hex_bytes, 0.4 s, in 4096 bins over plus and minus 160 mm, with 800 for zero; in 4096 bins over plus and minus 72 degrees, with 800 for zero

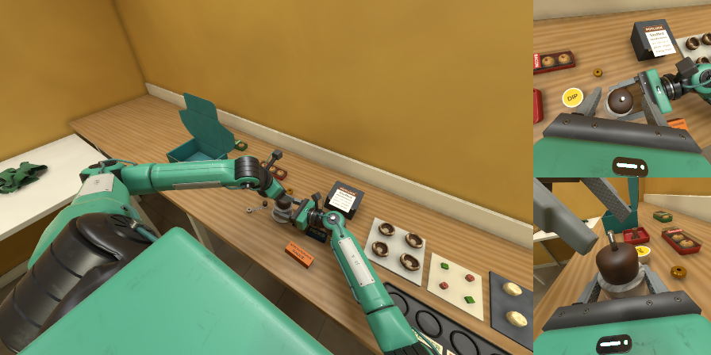R 61 631 480, -79 25 56, 57 0 82, 73. L 61 541 478, 56 76 33, 51 0 -86, 75. Base. Head 37 44. Camera 689, 0 70 71, 100 0 0

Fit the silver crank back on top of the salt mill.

80080080080080080068B6A15C353588680175B9D7800800800800800
